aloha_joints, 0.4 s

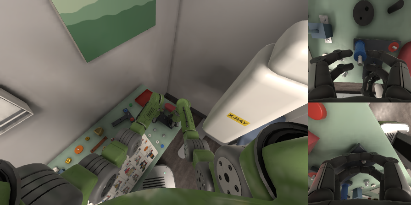R joints 7 -1 30 55 47 -108 -157, 464 -195 817, -7 22 -97, -100 -6 6, 0, tips 18 -4 127, 18 6 128, -18 6 129, -18 -5 130. L joints -33 21 24 40 148 103 -43, 504 -74 867, 0 0 -100, 72 -69 0, 30, tips 18 23 131, 18 -23 130, -18 -22 130, -18 22 130. Torso joints 848. Base. Head -7 56. Camera 101 -8 1683, 56 -7 -83, -12 -99 0
[-0.570, 0.358, 0.419, 0.707, 2.582, 1.790, -0.751, 0.24, 0.018, 0.023, 0.131, 0.018, -0.023, 0.130, -0.018, -0.022, 0.130, -0.018, 0.022, 0.130, 0.131, -0.024, 0.517, 0.955, 0.813, -1.886, -2.735, 0.00, 0.018, -0.004, 0.127, 0.018, 0.006, 0.128, -0.018, 0.006, 0.129, -0.018, -0.005, 0.130, 0.848, 0.000, 0.000, 0.000, -0.120, 0.972]

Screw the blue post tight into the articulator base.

[-0.560, 0.483, 0.278, 0.699, 2.595, 1.764, 0.193, 0.24, 0.018, 0.023, 0.131, 0.018, -0.023, 0.130, -0.018, -0.022, 0.131, -0.018, 0.022, 0.130, 0.139, -0.009, 0.492, 0.931, 0.819, -1.866, -2.758, 0.00, 0.018, 0.001, 0.125, 0.018, -0.006, 0.123, -0.018, -0.006, 0.122, -0.018, 0.006, 0.123, 0.847, 0.000, 0.000, 0.000, -0.119, 0.972]
